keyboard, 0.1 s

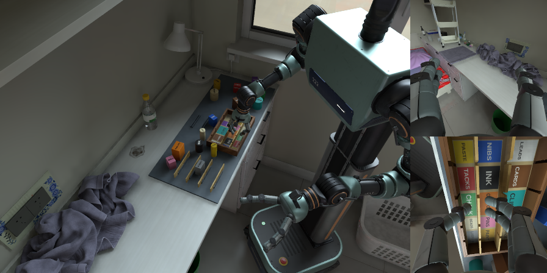R 147 1156 1067, -10 100 1, -91 -9 41, 23, tips 0 -21 145, 12 19 146, -12 19 146. L 132 814 411, -92 19 -33, -34 0 94, 126, tips 0 75 145, 12 -74 147, -12 -74 147. Base. Camera 1210, -1 74 67, 100 1 0

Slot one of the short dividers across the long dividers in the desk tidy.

R> a2 r14 s6 q2 z16
